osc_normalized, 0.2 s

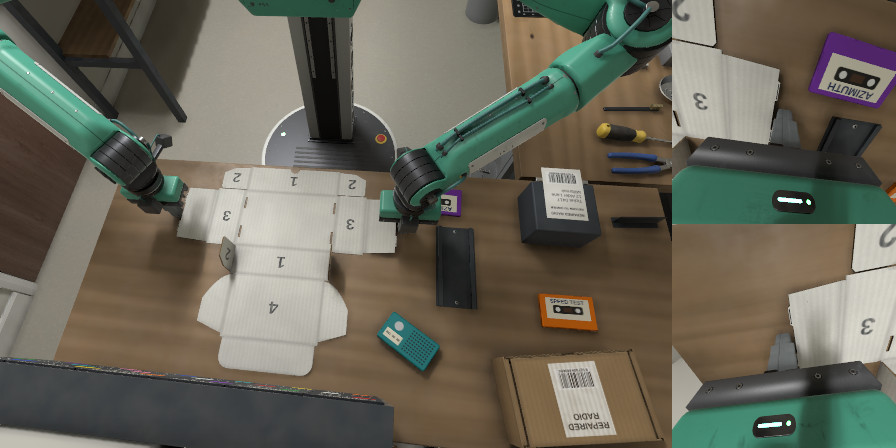R 543 -254 12, 1 0 -100, 0 100 0, 0. L 544 256 12, 1 0 -100, -1 100 0, 0. Base. Camera 857 179 752, -38 -9 -92, -10 99 -5

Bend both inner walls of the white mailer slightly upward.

[0.001, 0.021, 0.008, 0.081, 0.001, 0.000, 1.00, 0.001, -0.015, 0.012, -0.083, 0.004, 0.000, 1.00, 0.000, 0.000, 0.000]
